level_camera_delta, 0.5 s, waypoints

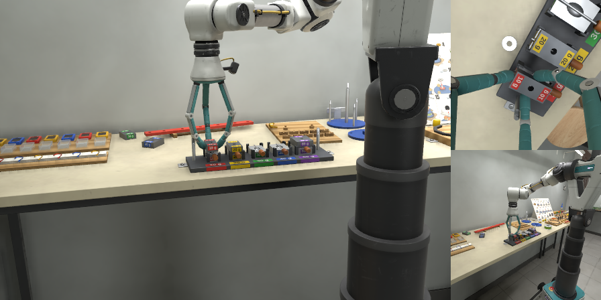R -45 290 1114, 0 100 -2, 17 -2 -98, 29, tips 0 -24 199, 18 9 202, -17 9 202. Base. Camera 342, -1 27 96, 100 3 0

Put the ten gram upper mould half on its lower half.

R500509500500500500485t500502499i492497498m508498498 B500500500
